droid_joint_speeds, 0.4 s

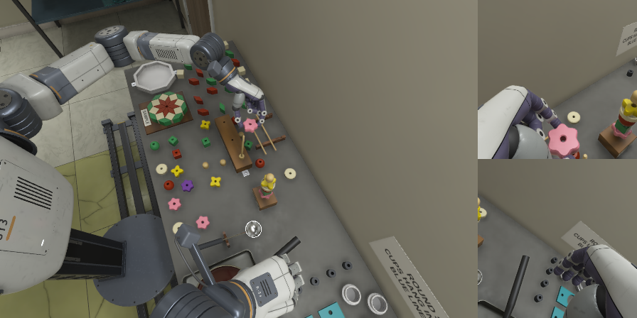R joints 100 52 -81 107 -104 78 -135, 575 -199 278, 0 0 -100, 98 20 0, 70, tips 15 5 124, 21 89 126, 4 90 126, -12 90 121, -28 92 108. L joints 74 54 -64 92 88 -55 38, 636 196 210, -6 -54 -84, -99 12 -1, 24, tips 16 -19 124, 15 -70 125, 7 -44 65, -10 -42 58, -22 -41 53. Torso joints 665. Camera 536 -194 773, 7 44 -89, 98 -18 -1

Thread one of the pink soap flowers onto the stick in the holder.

[0.00, -0.01, 0.00, -0.01, 0.00, 0.00, 0.00, 0.27, 0.000, 0.000, 0.000, 0.000, 0.000, 0.000, 0.000, 0.000, 0.000, 0.000, 0.000, 0.000, 0.000, 0.000, 0.000, -0.07, 0.07, -0.04, 0.32, -0.27, 0.10, 0.42, 0.91, 0.000, 0.000, 0.000, 0.000, 0.000, 0.000, 0.000, 0.000, 0.000, 0.001, 0.000, 0.005, 0.002, 0.001, 0.003, 0.000]
